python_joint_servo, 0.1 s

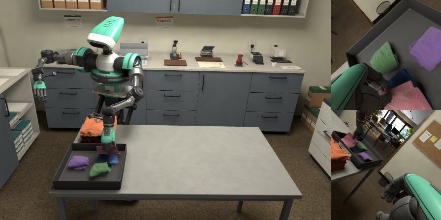R joints 97 89 -95 121 103 -34 -18, 471 -245 218, 24 20 -95, 71 64 31, 26, tips 15 27 124, 21 67 125, 4 68 125, -13 68 122, -27 70 110. L joints 67 26 -37 48 37 -79 24, 661 318 92, -26 -9 -96, -92 -29 27, 0, tips 16 -44 122, 21 -59 126, 4 -57 125, -13 -51 122, -27 -54 109. Torso joints 286. Base. Camera 1856 1042 1012, -86 -27 -44, -32 95 3
right.servo_j([1.687, 1.552, -1.654, 2.115, 1.791, -0.586, -0.307])
right.gripper.move(0.026)
right.move_thumb(0.015, 0.027, 0.124)
right.move_index(0.021, 0.067, 0.125)
right.move_middle(0.004, 0.068, 0.125)
right.move_ring(-0.013, 0.068, 0.122)
right.move_little(-0.027, 0.070, 0.110)
left.servo_j([1.164, 0.458, -0.653, 0.838, 0.641, -1.378, 0.427])
left.gripper.move(0.000)
left.move_thumb(0.016, -0.044, 0.122)
left.move_index(0.021, -0.059, 0.126)
left.move_middle(0.004, -0.057, 0.125)
left.move_ring(-0.013, -0.051, 0.122)
left.move_little(-0.027, -0.054, 0.109)
torso.move(0.286)
base.move(0.000, 0.000, 0.000)

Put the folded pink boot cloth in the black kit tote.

right.servo_j([1.687, 1.552, -1.654, 2.115, 1.793, -0.586, -0.308])
right.move_middle(0.004, 0.067, 0.125)
left.servo_j([1.184, 0.429, -0.659, 0.757, 0.628, -1.324, 0.404])
left.move_thumb(0.019, -0.069, 0.109)
left.move_index(0.020, -0.040, 0.119)
left.move_middle(0.004, -0.050, 0.122)
